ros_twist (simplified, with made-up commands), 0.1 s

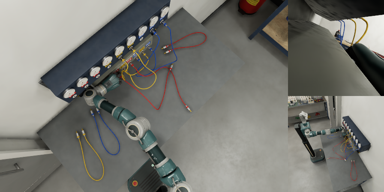R 718 -359 174, 13 -62 -77, -21 -78 59, 7, tips 9 35 124, 25 54 127, 7 60 127, -10 43 56, -22 42 51. Base. Camera 328 -201 1322, 16 -15 -97, -69 -72 0

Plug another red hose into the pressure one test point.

twist: {linear: {x: -0.011, y: -0.014, z: 0.012}, angular: {x: 0.00, y: 0.00, z: 0.00}}
gripper: {position: 0.000}
thumb: {thumb_x: -0.018, thumb_y: -0.108, thumb_z: 0.079}
index: {index_x: 0.025, index_y: 0.084, index_z: 0.040}
middle: {middle_x: 0.005, middle_y: 0.072, middle_z: 0.041}
ring: {ring_x: -0.004, ring_y: -0.022, ring_z: 0.022}
little: {little_x: 0.002, little_y: -0.005, little_z: 0.020}
cmd_vel: {linear: {x: 0.001, y: 0.001}, angular: {z: 0.01}}
